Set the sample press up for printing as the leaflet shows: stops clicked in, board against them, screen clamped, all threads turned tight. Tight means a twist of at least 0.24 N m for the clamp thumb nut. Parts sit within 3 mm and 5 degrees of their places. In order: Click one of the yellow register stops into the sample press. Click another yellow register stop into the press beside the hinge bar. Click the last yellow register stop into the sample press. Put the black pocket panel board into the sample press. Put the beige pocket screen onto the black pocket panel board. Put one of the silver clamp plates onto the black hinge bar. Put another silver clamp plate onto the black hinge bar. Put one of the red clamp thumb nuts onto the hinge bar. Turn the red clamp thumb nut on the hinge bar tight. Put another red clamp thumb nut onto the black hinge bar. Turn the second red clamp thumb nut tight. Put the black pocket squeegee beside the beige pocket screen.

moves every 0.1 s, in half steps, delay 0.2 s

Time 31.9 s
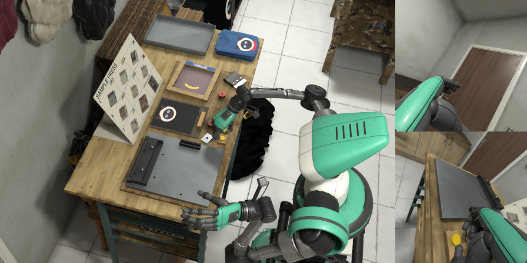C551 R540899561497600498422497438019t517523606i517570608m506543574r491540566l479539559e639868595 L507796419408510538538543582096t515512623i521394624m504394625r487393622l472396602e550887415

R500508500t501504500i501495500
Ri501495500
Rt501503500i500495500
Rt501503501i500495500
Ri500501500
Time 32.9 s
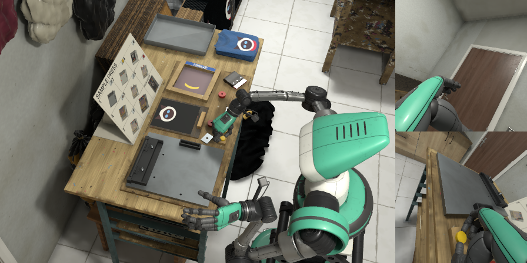C551 R540903561497600498422497438010t517528605i518564607m507543573r491540565l479539559e639869594 L507796419408510538538543582096t515512623i521394624m504394625r487393622l472396602e550887415

R500494498m500500497
R500484498m500500497r499500497l500500498
R500476498
R500470500m500500497r500500497l500500498
R500460500
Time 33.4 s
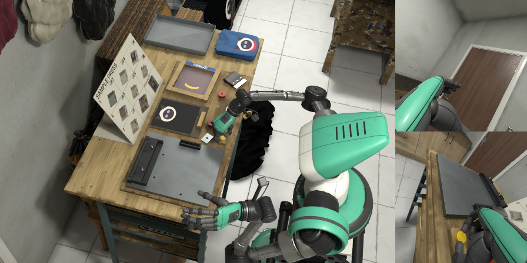C551 R540902561497600498422497438009t517529606i518563608m507543568r490540561l479540555e639869594 L507796419408510538538543582096t515512623i521394624m504394625r487393622l472396602e550887415

R498452496500500502500m500500497r500501498l500501498
R486458473503500514500
R472472448506502528500e496502498
R462482429507502536500i502492496m500501499r500501499l500501499
R457486419507500536500
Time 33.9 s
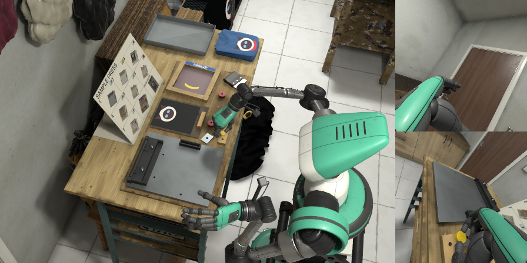C551 R539892559493600499422494438009t517529606i518563608m507544564r490540557l478541552e637868595 L507796419408510538538543582096t515512623i521394624m504394625r487393622l472396602e550887415

R453488411503500532500
R449490410498500526500i501492496r499502499
R445492408495498518500
R444494406493498511500
R442494406492498505500
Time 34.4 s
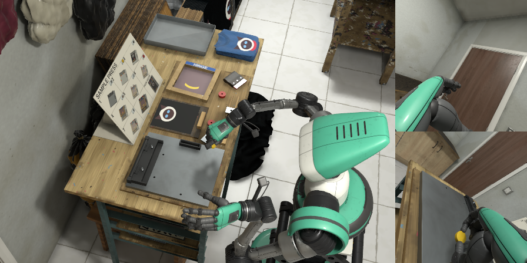C551 R526888538466594503425475438009t517529606i518563608m507544563r490542556l478542551e629877590 L507796419408510538538543582096t515512623i521394624m504394625r487393622l472396602e550887415

R443496408492498499500
R443498408493498493500
R441500408495498486500
R441502410498500476500
R441504414502500470500
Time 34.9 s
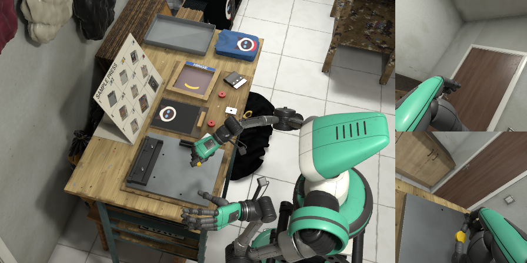C551 R511887514465594496427470439009t518529606i518563608m507544563r490543556l478542551e605886576 L507796419408510538538543582096t515512623i521394624m504394625r487393622l472396602e550887415

R445508420505500465500
R452514432505500465500
R470526454504500476500
R486538477503500488500
R496530494
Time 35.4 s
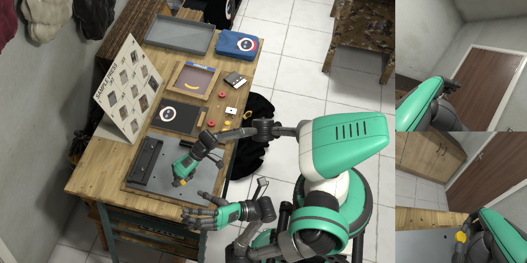C551 R497889492492600497422492438009t518529606i518563608m507544563r490543556l478542551e580878554 L507796419408510537538543582096t515512623i521394624m504394625r487393622l472396602e550887415

hold
R500502500
hold
hold
hold
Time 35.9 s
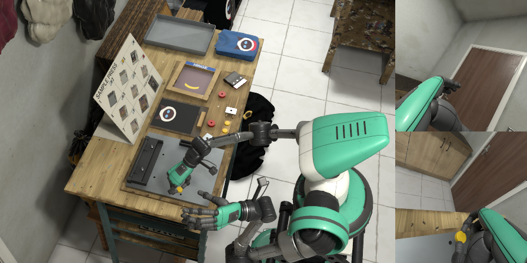C551 R495895489497600498421497438009t518529606i518563608m507544563r490543556l478542551e578878550 L507796419408510538538543582096t515512623i521394624m504394625r487393622l472396602e550887415

R504512504502500498500
R508524503504500494500
R508524503
R504514502
R500508500
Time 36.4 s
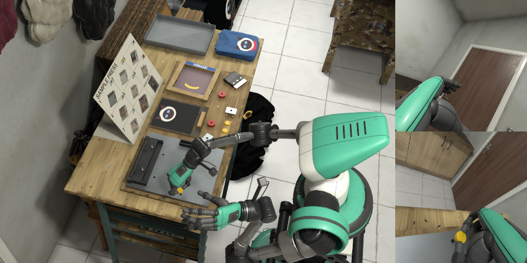C551 R496898490499600500421499438009t518529606i518563608m507544563r490543556l478542551e579879550 L507796419408510538538543582096t515512623i521394624m504394625r487393622l472396602e550887415

R500508500
R500510500
R500510500
hold
hold
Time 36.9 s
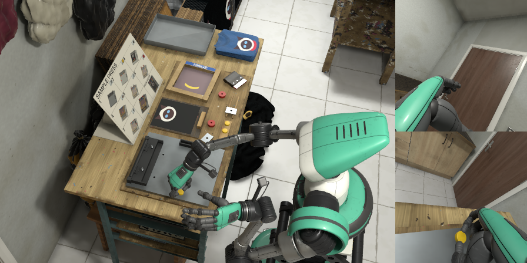C551 R496900490500600500421500438009t518529606i518563608m507544563r490543556l478542551e579880550 L507796419408510538538543582096t515512623i521394624m504394625r487393622l472396602e550887415

hold
R502506500
R502508500
R500512500
R500514500
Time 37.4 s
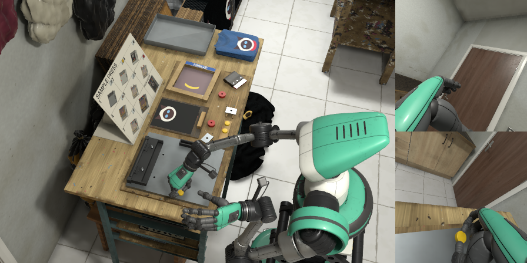C551 R496901490500600500421500438009t517529606i518563608m507544563r490543556l478542551e580880550 L507796419408510538538543582096t515512623i521394624m504394625r487393622l472396602e550887415

R500514500
R500512500
hold
R500508500t499503499i501494498
R500504500t500501499i501498499
R500502500t500499500i500501500
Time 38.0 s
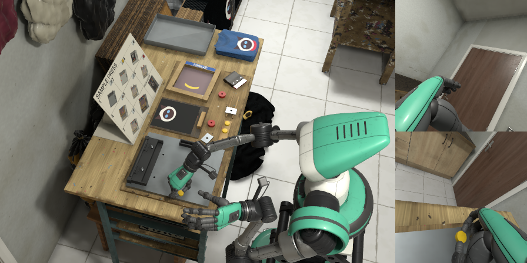C551 R496903490499600500421499438009t517530606i518563608m507544563r490543556l478542551e580881550 L507796419408510538538543582096t515512623i521394624m504394625r487393622l472396602e550887415

R500500500t500498500
Rt500497500i500502500
R500498500t500497500i500502500
R500494500t499494501i499506500m500500502r500499501l500499501
R502478500i499507500m500499506r500499502l500500503
R502464502t500503500i500497500m500499511r500498510l501497508
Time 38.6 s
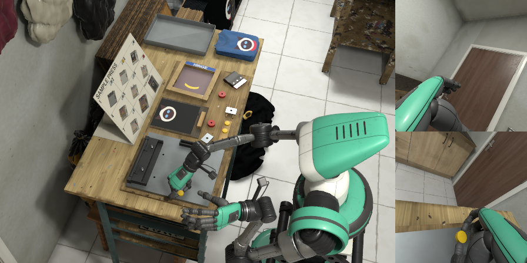C551 R496903490500600500421500438014t517526606i518566608m507544563r490543556l478542551e580881550 L507796419408510538538543582096t515512623i521394624m504394625r487393622l472396602e550887415

R504464504i500495500
R506474504
R504484504500502500500t500503500i500495500
hold
Ri500495500
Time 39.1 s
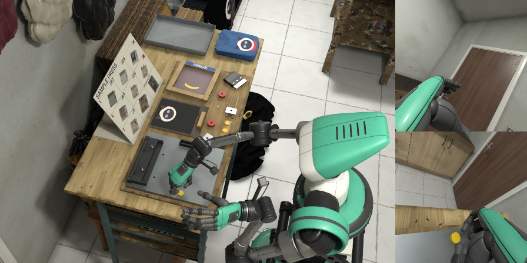C551 R497896490500600500421500438012t517527606i517566608m507543574r490540566l479539559e579878551 L507796419408510538538543582096t515512623i521394624m504394625r487393622l472396602e550887415

Rt501502500i501495500
Rt501503500i501495500
Rt500504500i500495500
Rt500504500i501495500
Rt500504500i501495500
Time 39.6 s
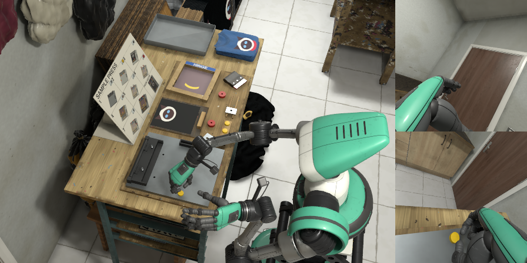C551 R497895491500600500421500439004t518531606i519558608m507543574r490541566l479539559e579878551 L507796419408510538538543582096t515512623i521394624m504394625r487393622l472396602e550887415

Rt500503500i501495500
Rt500503500
Rt500503500
Rt500504500
R500502500t500505500
R500514498t500505500
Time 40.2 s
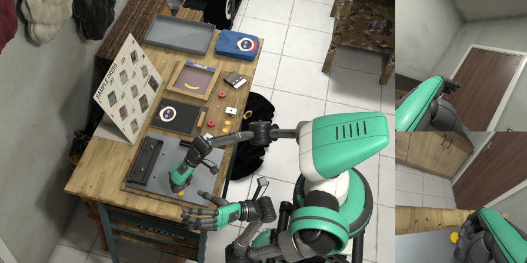C551 R497895491500600500421500439000t518536607i520551608m507543574r490541566l479539559e579878551 L507796419408510538538543582096t515512623i521394624m504394625r487393622l472396602e550887415

R500528498t500501499i500498499
R500530500t500502498i500497498m500500498r500500498l500501498
R502522502m500500497r500500497
R502516502m500500497l501500497
R504520504t501505497i501495497m500500497r500500497l501500498
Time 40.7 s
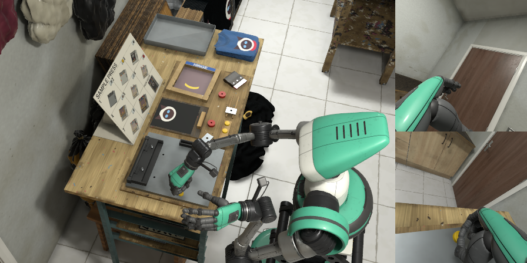C551 R497899490500600500421500439000t517540607i519552609m507543574r490541566l479539559e580880551 L507796419408510538538543582096t515512623i521394624m504394625r487393622l472396602e550887415

R504524506t502512493i502489493m500500497
R504528506t503518489i504484489m500500497r500500497l500501498
R504528506t503518489m500500497l500500498
Rm500500497r500501497l500501498
R502528506m500500497r500501497l500501498
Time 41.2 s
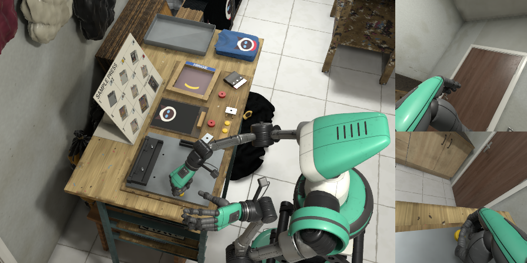C551 R497901490498600499421498439000t517541605i520551606m507544569r490540561l479540555e581881552 L508796418408510538538543582096t515512623i521394624m504394625r487393622l472396602e550887415

Rm500500497l500501498
Rr500501498l500501498
R501528508m500501498
R499528510r500501499
Rr500501499
R501528508
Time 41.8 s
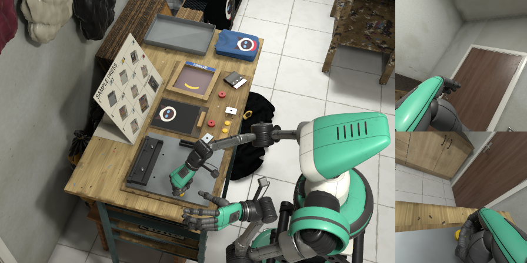C551 R497901490498600499421498439000t517541605i519551606m507544564r490542557l478542551e581882552 L508796418408510538538543582096t515512623i521394624m504394625r487393622l472396602e550887415

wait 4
R499528510
hold
R497528512
R499528510
R501528508
hold
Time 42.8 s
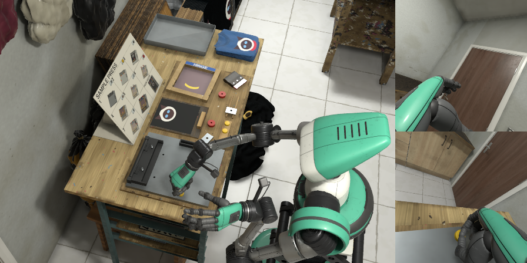C551 R497901490498600499421498438000t517541605i519551606m507545563r490543556l478542551e581881552 L508796418408510538538543582096t515512623i521394624m504394625r487393622l472396602e550887415

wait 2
R499528510
hold
R497528512
hold
R499528510
R501528508
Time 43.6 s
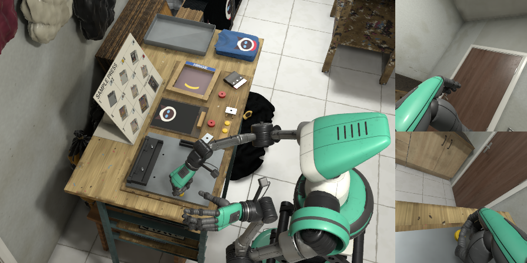C551 R497901490498600499421498438000t517541605i519551606m507545563r490543556l478542551e581881552 L508796418408510538538543582096t515512623i521394624m504394625r487393622l472396602e550887415

hold
hold
hold
R500506506
R498486504
R496472500502500498500i504483489
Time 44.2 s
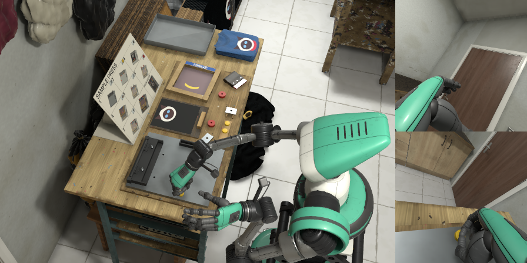C551 R497901490498600499421498439000t517541605i519551606m507545563r490543556l478542551e581882552 L508796418408510538538543582096t515512623i521394624m504394625r487393622l472396602e550887415

R498464498e486476501
R502474496i504484488
hold
hold
hold
